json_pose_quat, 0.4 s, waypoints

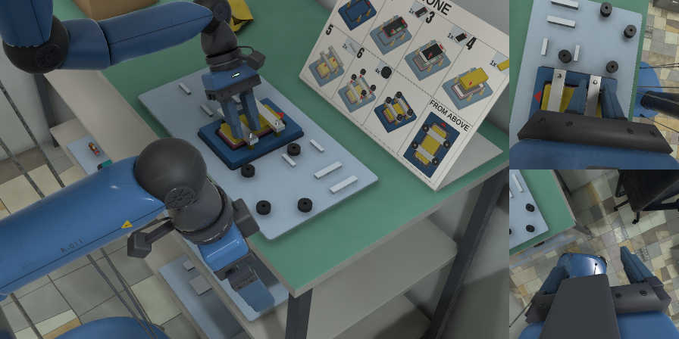R 369 -149 1025, 36 9 -93, 28 -96 2, 94. L 406 275 888, 24 -43 -87, -87 -50 0, 29. Base. Camera 324 -647 1723, 8 69 -72, 100 -10 1
{"right": {"position": [0.369, -0.149, 1.025], "rotation": [0.018, -0.972, -0.138, -0.189], "gripper": 0.094}, "left": {"position": [0.406, 0.275, 0.888], "rotation": [0.131, 0.836, -0.485, 0.222], "gripper": 0.029}, "base": [0.000, 0.000, 0.000]}

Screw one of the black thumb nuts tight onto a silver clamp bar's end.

{"left": {"position": [0.405, 0.266, 0.914], "rotation": [0.118, 0.853, -0.470, 0.192], "gripper": 0.036}}
